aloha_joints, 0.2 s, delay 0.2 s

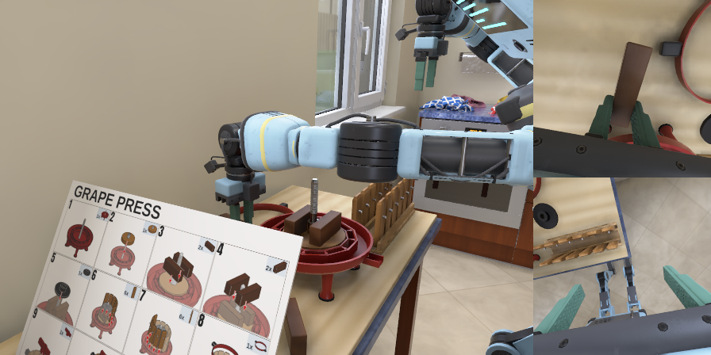R joints 159 32 -89 99 -53 105 -107, 412 -130 1175, 0 0 -100, 0 -100 0, 110. L joints 124 36 -101 51 98 -85 4, 663 374 880, 0 0 -100, -19 -98 0, 25. Torso joints 367. Base. Camera 149 1008 1264, 55 -78 -31, -82 -57 -1
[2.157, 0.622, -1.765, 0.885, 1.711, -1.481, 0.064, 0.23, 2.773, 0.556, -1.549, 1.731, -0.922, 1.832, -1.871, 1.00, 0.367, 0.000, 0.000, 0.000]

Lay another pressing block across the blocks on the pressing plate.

[2.344, 0.701, -1.759, 1.089, 1.751, -1.635, 0.197, 0.00, 2.775, 0.555, -1.548, 1.730, -0.921, 1.834, -1.870, 1.00, 0.367, 0.000, 0.000, 0.000]
